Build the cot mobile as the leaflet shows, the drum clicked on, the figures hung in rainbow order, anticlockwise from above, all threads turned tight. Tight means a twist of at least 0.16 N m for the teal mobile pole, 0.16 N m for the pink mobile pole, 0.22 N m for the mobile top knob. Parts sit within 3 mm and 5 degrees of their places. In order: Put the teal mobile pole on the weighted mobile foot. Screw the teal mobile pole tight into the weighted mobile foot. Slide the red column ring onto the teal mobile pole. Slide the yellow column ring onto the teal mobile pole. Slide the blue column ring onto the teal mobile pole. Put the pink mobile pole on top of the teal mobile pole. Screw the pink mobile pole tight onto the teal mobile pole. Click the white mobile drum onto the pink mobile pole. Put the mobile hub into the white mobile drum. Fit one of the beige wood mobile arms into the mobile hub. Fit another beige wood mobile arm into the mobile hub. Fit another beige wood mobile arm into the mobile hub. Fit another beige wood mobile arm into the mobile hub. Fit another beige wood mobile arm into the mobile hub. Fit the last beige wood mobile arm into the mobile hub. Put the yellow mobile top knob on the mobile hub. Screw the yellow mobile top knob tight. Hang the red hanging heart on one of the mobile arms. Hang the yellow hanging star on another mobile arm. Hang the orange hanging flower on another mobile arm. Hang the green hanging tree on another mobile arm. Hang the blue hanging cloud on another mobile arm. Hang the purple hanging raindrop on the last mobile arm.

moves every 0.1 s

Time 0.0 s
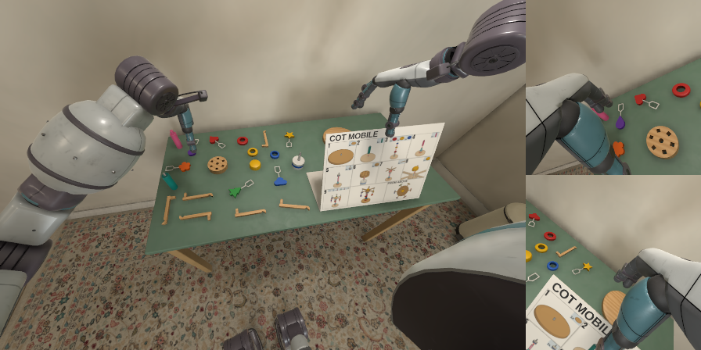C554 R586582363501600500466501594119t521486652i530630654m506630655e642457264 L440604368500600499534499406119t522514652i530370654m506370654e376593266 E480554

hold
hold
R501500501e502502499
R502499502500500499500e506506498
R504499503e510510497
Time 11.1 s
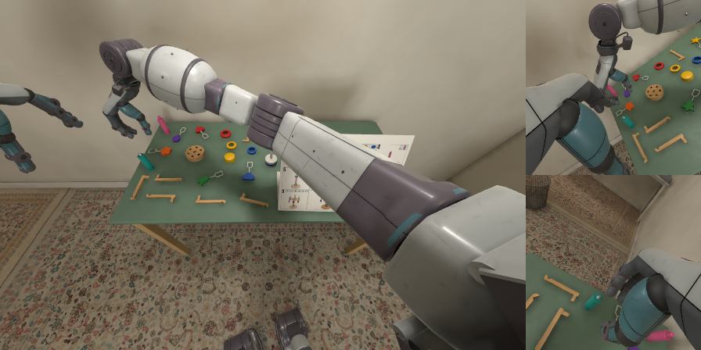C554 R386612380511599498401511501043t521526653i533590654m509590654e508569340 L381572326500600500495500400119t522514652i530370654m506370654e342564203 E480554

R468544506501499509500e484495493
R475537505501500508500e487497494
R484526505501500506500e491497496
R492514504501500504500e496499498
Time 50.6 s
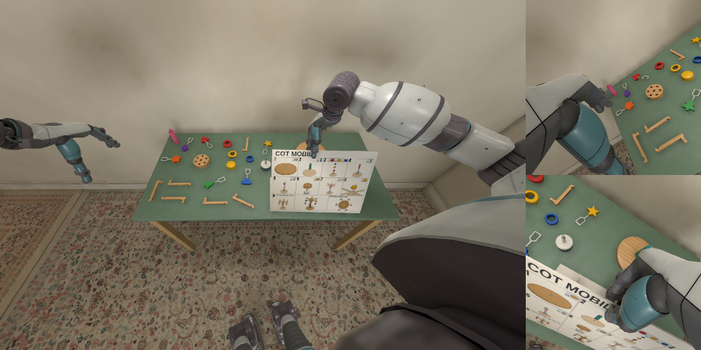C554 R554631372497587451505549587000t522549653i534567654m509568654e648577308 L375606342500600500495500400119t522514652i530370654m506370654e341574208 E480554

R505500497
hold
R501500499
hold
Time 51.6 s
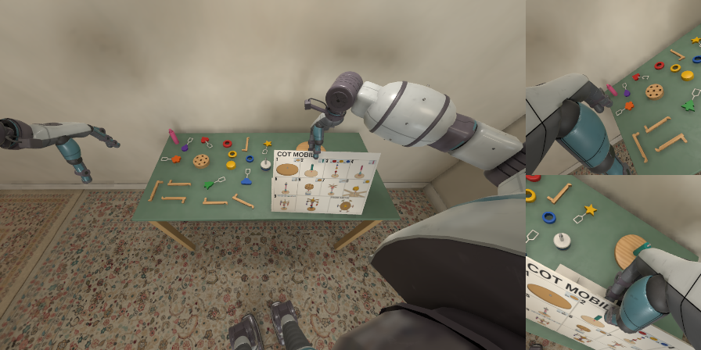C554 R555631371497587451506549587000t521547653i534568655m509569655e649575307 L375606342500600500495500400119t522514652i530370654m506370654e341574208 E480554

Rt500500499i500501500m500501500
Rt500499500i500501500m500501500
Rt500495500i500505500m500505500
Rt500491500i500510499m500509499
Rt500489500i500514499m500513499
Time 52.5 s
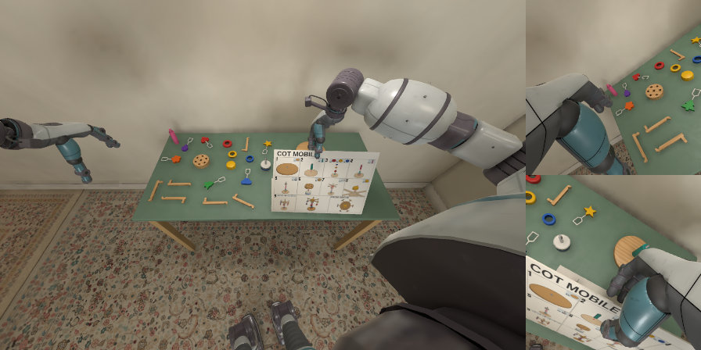C554 R555628372497587451506550587043t521527653i534590654m509591654e649575308 L375606342500600500495500400119t522514652i530370654m506370654e341574208 E480554

R500472517499500498500
R495465523498498493500
R489465524497496488500
R486475521497494486500
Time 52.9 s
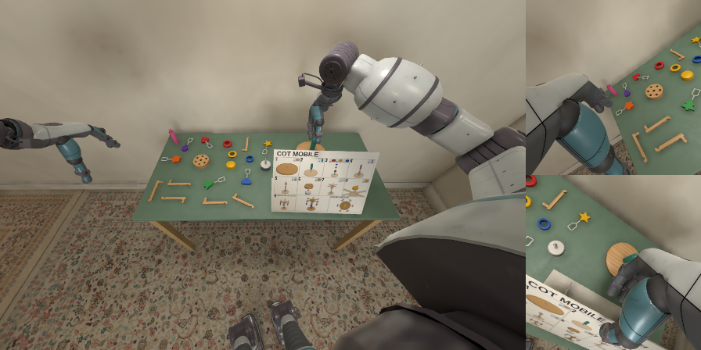C554 R554615381507585448509551586047t521524653i534591655m509592655e640578318 L375606342500600500495500400119t522514652i530370654m506370654e341574208 E480554

R488486516497493486500
R490493512498493486500e471495529
R491493511499493487500e477481528
R491493514500492486500e480470527
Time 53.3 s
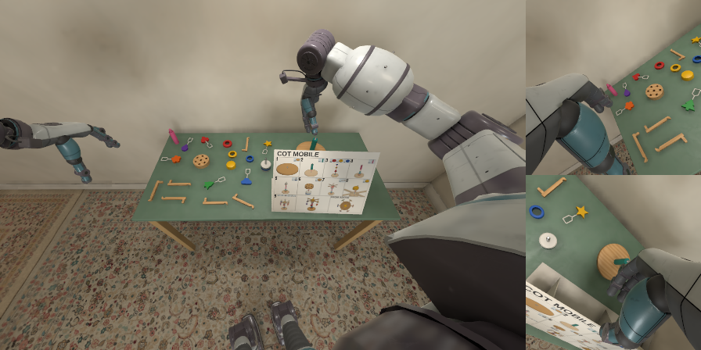C554 R550611386528581448510552585047t521524653i534591655m509592655e628576330 L375606342500600500495500400119t522514652i530370654m506370654e341574208 E480554

R493499524502486484500e478470527
R496506534506479483500e479479521
R504518538510473488500e495491506
R513524538512470496500
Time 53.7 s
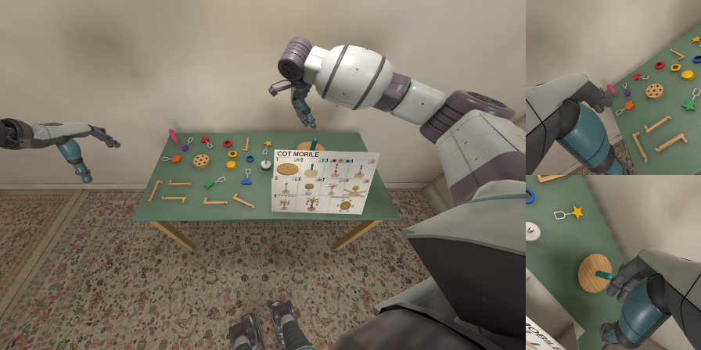C554 R552615400556576468493543590047t521524653i534591655m509592655e621567338 L375607342500600500495500400119t522514652i530370654m506370654e342574208 E480554

R521530534512468505500
R525533530511468511500
R526534528508468516500
R525534527505468518500
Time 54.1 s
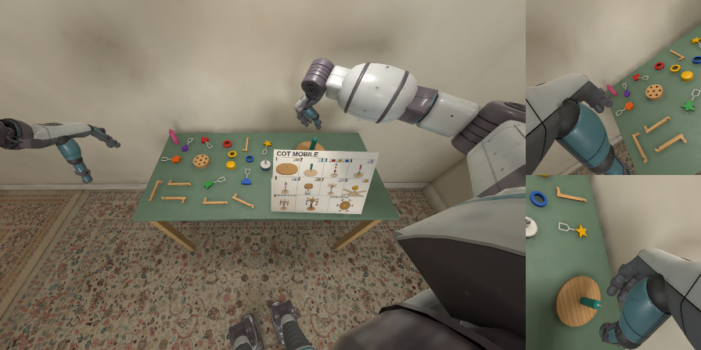C554 R560629415551586501449529581047t521524653i534592655m509592655e634567328 L375606342500600500495500400119t522514652i530370654m506370654e341574209 E480554

R524532526502469519500
R523531524499470518500
R521527522497472516500
R518524521496474515500e503502497
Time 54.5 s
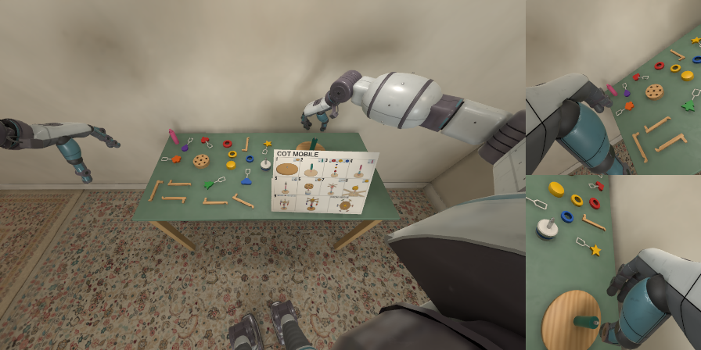C554 R567640423531594514419518556047t521524653i534592655m509592655e644566318 L375607342500600500495500400119t522514652i530370654m506370654e341574208 E480554

R516521520495476513500
R515521520493476512500
R513520519492475510500
R511521519491475509500
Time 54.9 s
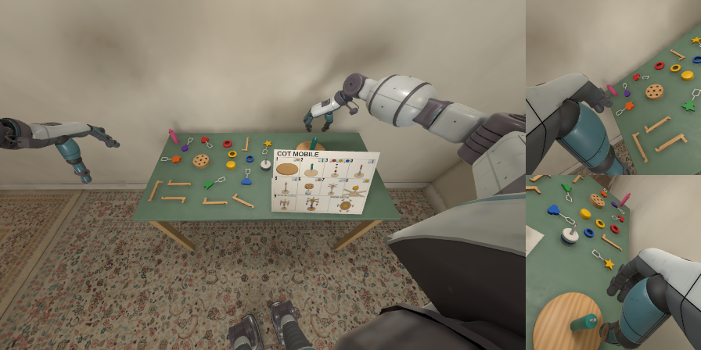C554 R573649431508599511402506520047t521524653i534592655m509592655e638571323 L375606342500600500495500400119t522514652i530370654m506370654e341574208 E480554

R509521518490475507500
R506516515491479505500
R503511510494484502500
R502506505496491500500
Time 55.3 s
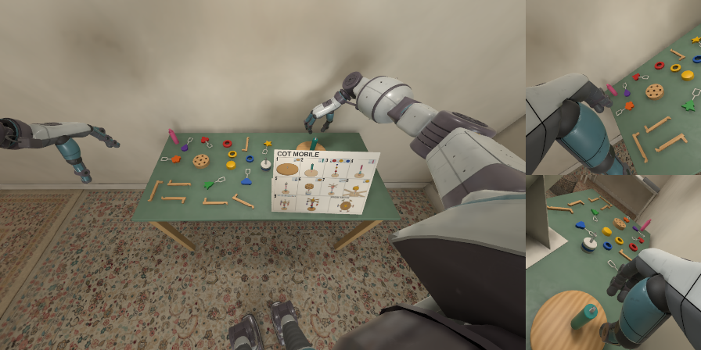C555 R575655436499600501400499492047t521524653i534592655m509592655e620578334 L375606341500600500495500400119t522514652i530370654m506370654e341574208 E480554

hold
hold
hold
hold
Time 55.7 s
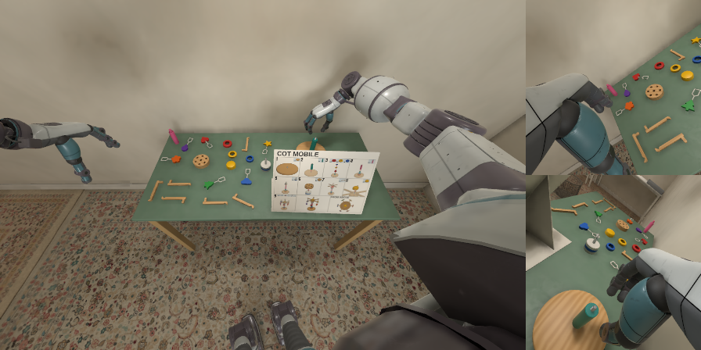C554 R575655437500600500400500491047t521524653i534592655m509592655e617578337 L375606342500600500495500400119t522514652i530370654m506370654e341574208 E480554

hold
hold
Re501494501
Re502489502
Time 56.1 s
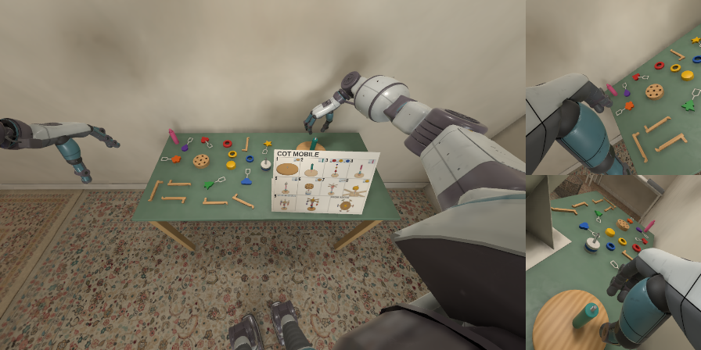C554 R575655437500600500400500491047t521524653i534592655m509592655e617578337 L375606342500600500495500400119t522514652i530370654m506370654e341574208 E480554

Re502486503
Re502488503
Re502488503
Re502489503
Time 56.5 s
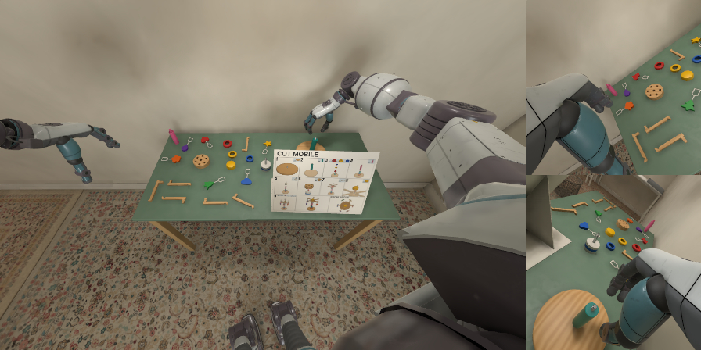C554 R575656437500600500400500491047t521524653i534592655m509592655e618573339 L375606342500600500495500400119t522514652i530370654m506370654e341574208 E480554

hold
hold
hold
R501505493501499500500
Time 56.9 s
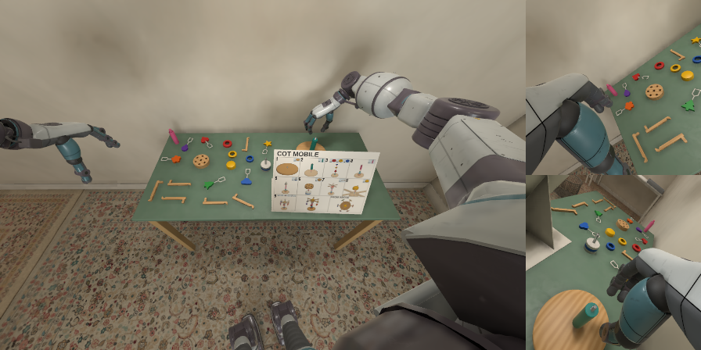C554 R575655436500600500400500491047t521524653i534592655m509592655e618571339 L375606342500600500495500400119t522514652i530370654m506370654e341574208 E480554

R502512486t500502500i500498500m500498500
R503522485t500501500i500499500m500499500
R502526491t500504500i500498500m500498499
R500527496t500501500m500498500
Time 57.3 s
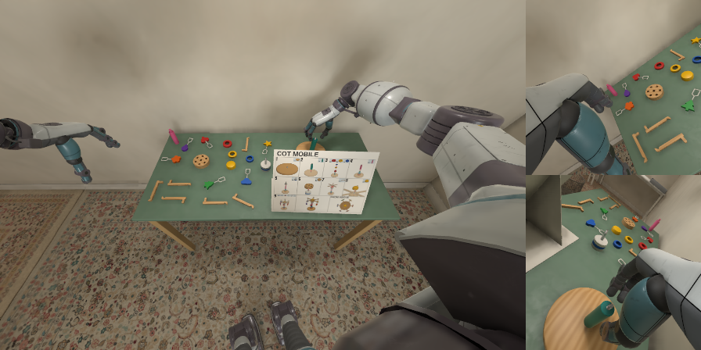C554 R576664432500600500400500491043t521527653i534590655m509590654e621574336 L375606342500600500495500400119t522514652i530370654m506370654e341574209 E480554

R500523499m500499500
R500517500t500504500i500498500m500497500e493505502
R500510500t500501500i500499500m500499500
R499504500
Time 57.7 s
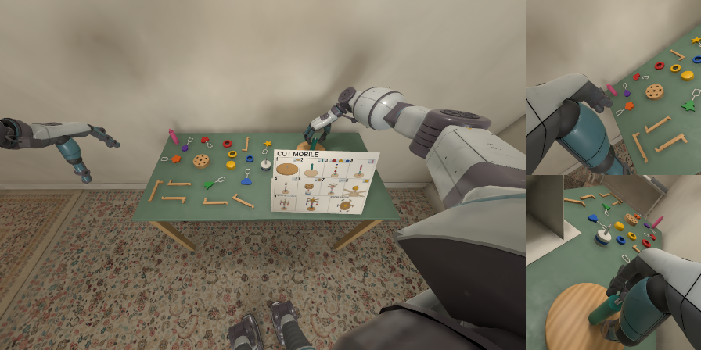C554 R576670432500600500400500490039t521529653i534588655m509588654e618577336 L375606342500600500495500400119t522514652i530370654m506370654e341574208 E480554

Rt500505499i500497499m500497499
Rt500501500i500499500m500499500
Rt500504500i500498500m500498500
Rt500500501m500498501
Rt500503500i500495500m500495500
